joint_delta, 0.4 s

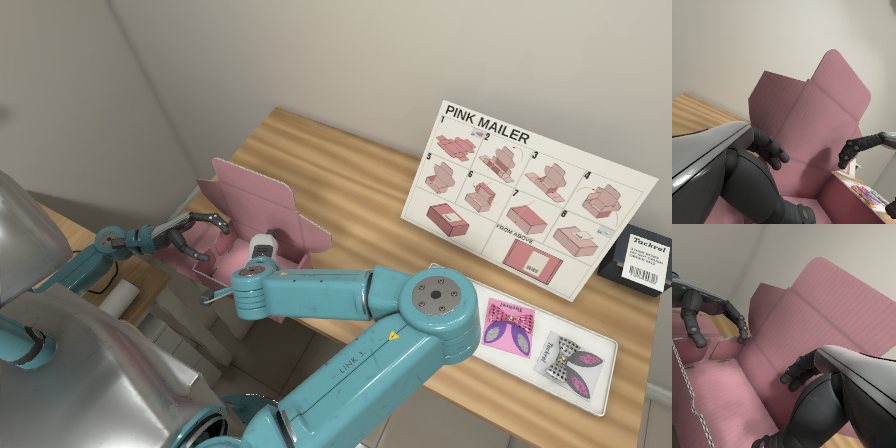R joints 105 30 -111 138 30 -68 100, 395 -10 121, 8 18 -98, 88 45 16, 73, tips 15 3 124, 21 90 126, 4 90 125. L joints -10 28 0 117 104 -40 -1, 402 143 86, 4 -98 -21, -99 -1 -15, 59, tips 17 -10 125, 21 -84 126, 5 -84 125. Torso joints 262. Base. Camera 141 -369 873, 46 31 -83, 49 -87 -6

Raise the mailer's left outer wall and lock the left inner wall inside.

R402450524454462403644501t500500500i500501500m500500500 L500506501508497504513503t498501500i500498500m499498501 B500500500
